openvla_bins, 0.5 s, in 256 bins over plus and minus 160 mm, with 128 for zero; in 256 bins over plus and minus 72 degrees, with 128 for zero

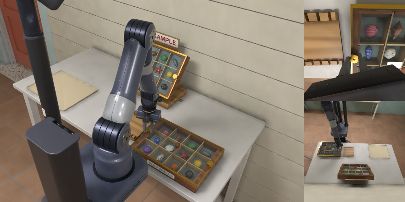R -18 139 1413, -3 79 61, 95 22 -24, 24. Base. Camera 1840, 3 -79 -61

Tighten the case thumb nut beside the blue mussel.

128 128 128 125 210 191 36 128 128 128
